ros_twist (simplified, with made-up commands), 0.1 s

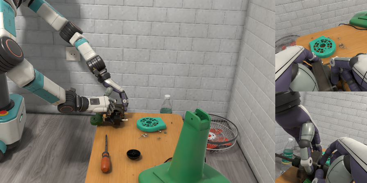R 571 -319 327, 49 41 -76, 87 -18 47, 0, tips 18 32 105, 20 58 104, 7 33 77, -8 30 70, -18 31 62. L 598 -304 331, -14 -45 -88, -98 16 7, 73, tips 12 -8 123, 21 -97 121, 4 -95 123, -13 -95 120, -28 -91 104. Camera 435 -1469 951, 20 89 -41, 98 -20 4

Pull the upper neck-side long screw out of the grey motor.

right_twist: {linear: {x: -0.003, y: 0.014, z: -0.005}, angular: {x: 0.03, y: 0.29, z: 0.09}}
right_gripper: {position: 0.000}
right_thumb: {thumb_x: 0.000, thumb_y: 0.000, thumb_z: 0.000}
right_index: {index_x: 0.000, index_y: 0.000, index_z: 0.000}
right_middle: {middle_x: 0.000, middle_y: 0.000, middle_z: 0.000}
right_ring: {ring_x: 0.000, ring_y: 0.000, ring_z: 0.000}
right_little: {little_x: 0.000, little_y: 0.000, little_z: 0.000}
left_twist: {linear: {x: 0.000, y: 0.000, z: 0.000}, angular: {x: 0.00, y: 0.00, z: 0.00}}
left_gripper: {position: 0.058}
left_thumb: {thumb_x: 0.000, thumb_y: 0.000, thumb_z: 0.000}
left_index: {index_x: 0.000, index_y: 0.000, index_z: 0.000}
left_middle: {middle_x: 0.000, middle_y: 0.000, middle_z: 0.000}
left_ring: {ring_x: 0.000, ring_y: 0.000, ring_z: 0.000}
left_little: {little_x: 0.000, little_y: 0.000, little_z: 0.000}
